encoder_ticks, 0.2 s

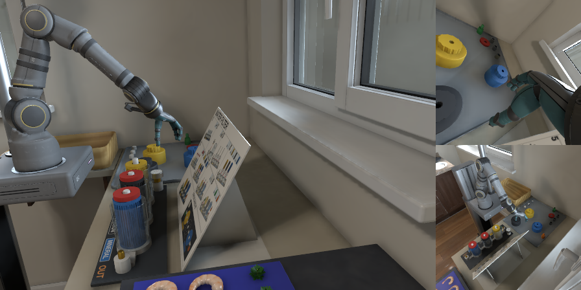R joints -36 12 -36 127 71 28 -95, 453 85 144, 0 -1 -100, 80 61 0, 70, tips 12 -2 105, 18 81 105, 4 80 105. Torso joints 562. Base. Camera 484 -1009 449, 12 95 -29, 99 -14 -5
1636,2187,1638,3491,2851,2372,971,70,12,-2,105,18,81,105,4,80,105,562,0,0,2048

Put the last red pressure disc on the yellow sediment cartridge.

1611,2294,1715,3402,2934,2364,954,71,12,-3,105,17,80,105,4,81,105,562,0,0,2048
